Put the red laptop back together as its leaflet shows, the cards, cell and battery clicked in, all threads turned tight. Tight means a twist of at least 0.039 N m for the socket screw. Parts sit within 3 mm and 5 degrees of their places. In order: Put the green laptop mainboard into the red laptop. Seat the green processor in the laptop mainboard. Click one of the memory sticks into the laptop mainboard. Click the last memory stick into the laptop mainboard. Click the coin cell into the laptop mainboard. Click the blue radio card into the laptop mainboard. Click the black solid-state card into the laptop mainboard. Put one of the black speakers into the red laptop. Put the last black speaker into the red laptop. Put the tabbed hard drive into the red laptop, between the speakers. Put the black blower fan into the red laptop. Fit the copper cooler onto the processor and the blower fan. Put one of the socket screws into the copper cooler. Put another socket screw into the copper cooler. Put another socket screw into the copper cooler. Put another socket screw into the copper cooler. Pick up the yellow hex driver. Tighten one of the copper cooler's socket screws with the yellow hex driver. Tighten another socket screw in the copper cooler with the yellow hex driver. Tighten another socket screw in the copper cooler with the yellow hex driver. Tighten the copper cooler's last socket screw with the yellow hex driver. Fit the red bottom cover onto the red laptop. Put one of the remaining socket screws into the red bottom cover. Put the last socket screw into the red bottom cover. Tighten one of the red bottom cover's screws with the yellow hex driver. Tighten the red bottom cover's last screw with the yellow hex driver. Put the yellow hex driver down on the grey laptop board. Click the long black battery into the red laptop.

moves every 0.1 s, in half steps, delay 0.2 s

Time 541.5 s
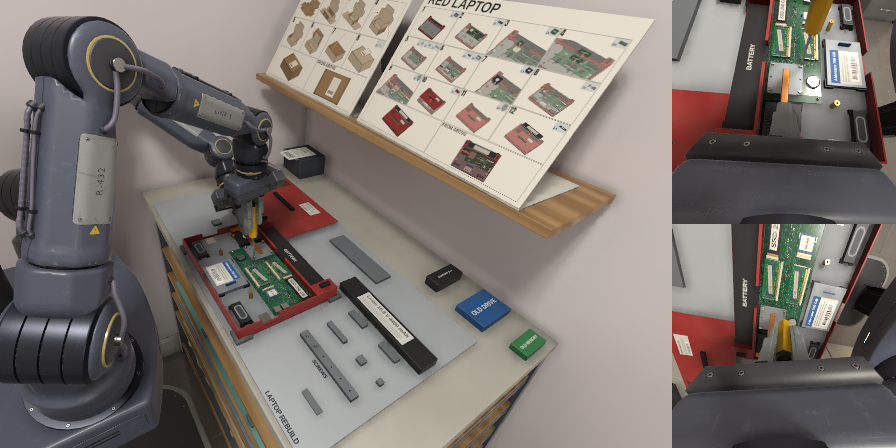C533 R463623425500600500457500410016e430528363 L456646446541570442419500442000e366561482

R500498500500378500500
R500500500500374500500
R500500500500374500500
R498498498500376500500
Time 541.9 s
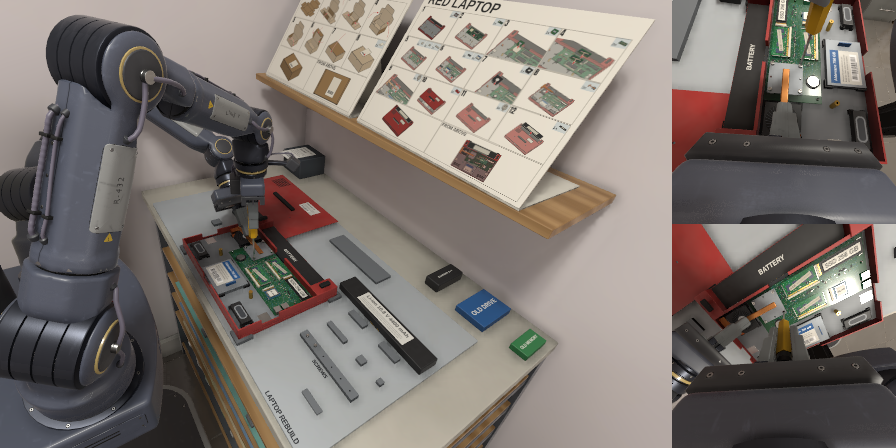C533 R463623426500600500543500410016e439529360 L456646446541570442419500442000e366561482

R498498498500374500500
R498498498500374500500
R498498498500374500500
R498498498500374498500
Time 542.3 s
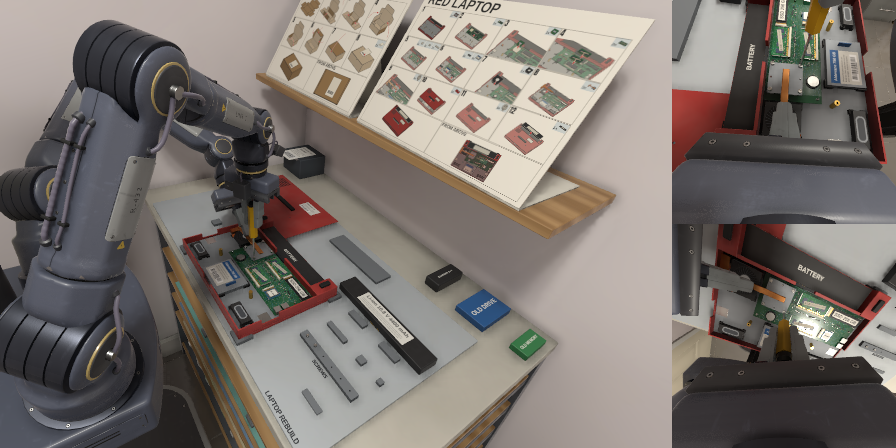C533 R463623426500600500597500476016e447530357 L456646446541570442419500442000e366561482

R498500498500378498500
R498500496500376500500
R498500496500376500500
R500498496500374500500
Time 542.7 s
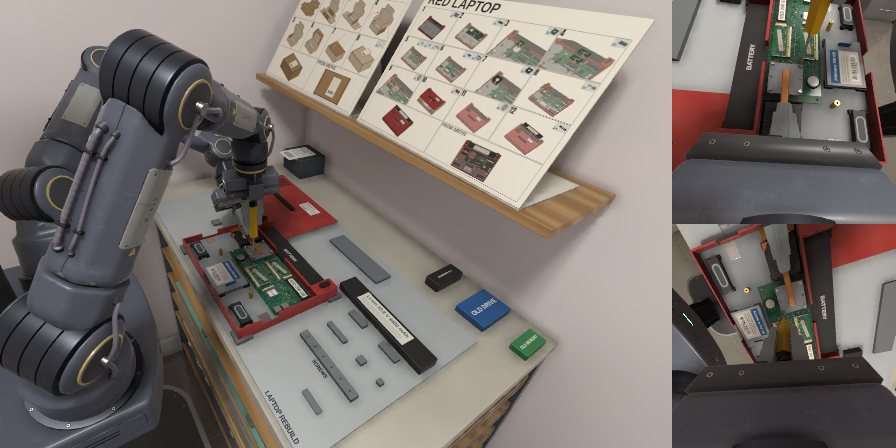C533 R462623426500600500579500561016e454532355 L456646446541570442419500442000e366561482

R498498496500376500500e524510494
R500498496500374500500
R498500496500374500500
R500500496500376500500
